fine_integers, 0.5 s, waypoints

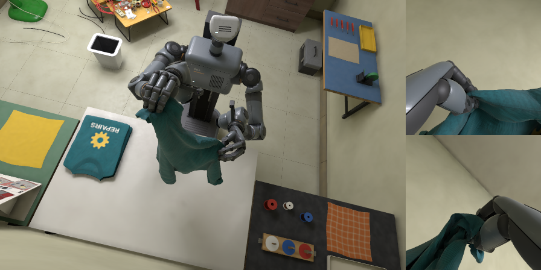R 642 -88 821, 100 -9 -1, 1 0 100, 2, tips 15 40 122, 25 58 125, 6 58 129, -13 48 121. L 631 117 610, 78 -62 10, -53 -73 -44, 0, tips 13 -40 123, 24 -49 125, 6 -54 126, -13 -47 121. Base. Camera 896 24 1324, -40 3 -92, -24 96 13
64207,-8770,82116,12543,11488,11442,185,1503,3967,12241,2450,5833,12507,560,5773,12879,-1263,4790,12138,63095,11717,61044,16868,-10729,22070,0,1268,-4011,12329,2366,-4933,12457,560,-5391,12613,-1259,-4746,12141,0,0,0

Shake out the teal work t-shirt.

63107,-10266,80288,12655,12801,11862,0,2254,7688,10008,2248,3405,11329,560,3572,11673,-1224,4864,12132,61119,14455,67132,17018,-14682,23226,0,2352,-8132,9898,2175,-2433,11087,560,-3787,11740,-1213,-4741,12139,8,0,-5
